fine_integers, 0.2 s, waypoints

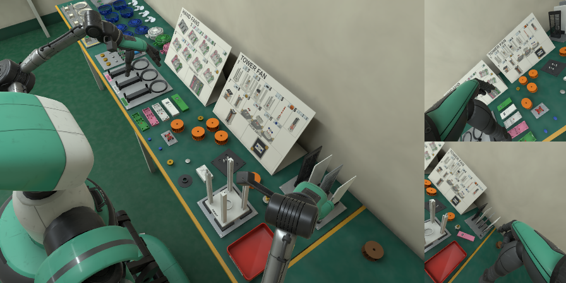R 453 -357 373, 0 0 -100, 98 20 0, 72, tips 15 -12 123, 15 106 124, 6 43 75, -10 40 66, -22 39 60. L 454 363 336, 0 0 -100, -99 15 0, 96, tips 15 12 123, 21 -106 124, 4 -106 125, -13 -107 122, -28 -104 102. Base. Camera 161 -475 985, 35 51 -79, 80 -60 -4
45324,-35689,37299,19925,24280,73,7176,1513,-1230,12299,1531,10555,12375,641,4335,7474,-987,4021,6631,-2167,3940,6011,45416,36283,33595,-20417,23824,-35,9600,1510,1201,12308,2107,-10567,12423,400,-10621,12529,-1252,-10689,12155,-2813,-10439,10221,0,0,0

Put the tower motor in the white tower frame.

45388,-35633,37288,19927,24286,66,7136,1492,-1200,12307,1557,10565,12421,644,4334,7463,-964,4040,6618,-2142,3965,5954,45478,36349,33546,-20423,23828,-24,9600,1510,1201,12308,2107,-10567,12423,400,-10621,12529,-1251,-10689,12155,-2813,-10439,10221,1204,-5528,250
